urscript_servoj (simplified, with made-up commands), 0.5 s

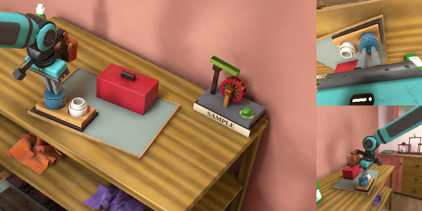R joints -3 2 117 0 46 0, 690 39 91, 28 2 -96, -6 100 0, 13. Camera -206 -829 1032, 68 39 -62, 56 -83 9
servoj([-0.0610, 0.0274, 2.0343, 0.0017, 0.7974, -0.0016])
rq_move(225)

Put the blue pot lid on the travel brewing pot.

servoj([-0.0614, 0.0312, 2.0427, 0.0003, 0.7840, -0.0004])
rq_move(235)
